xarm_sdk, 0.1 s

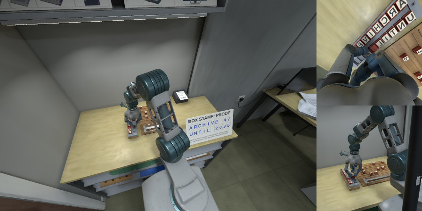R 549 199 62, 0 10 -99, 2 -99 -10, 13, tips 0 -16 157, -23 0 97, 0 16 158, 15 0 128. Base. Camera 19 144 752, 68 -17 -71, -24 -97 0
arm.set_servo_cartesian([549.0, 198.8, 62.4, -174.0, -0.1, 1.1])
arm.set_gripper_position(69)
arm.move_thumb(0.0, -15.7, 157.3)
arm.move_index(-22.8, 0.0, 96.8)
arm.move_middle(0.0, 16.3, 157.9)
arm.move_ring(14.9, 0.0, 128.5)
base.move(0.0, 0.0, 0.0)

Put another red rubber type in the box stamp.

arm.set_servo_cartesian([549.1, 197.3, 57.6, -174.0, -0.2, 1.1])
arm.set_gripper_position(2)
arm.move_thumb(0.0, -10.4, 154.8)
arm.move_index(-23.5, 0.0, 98.4)
arm.move_middle(0.0, 7.7, 154.0)
arm.move_ring(18.1, 0.0, 125.5)
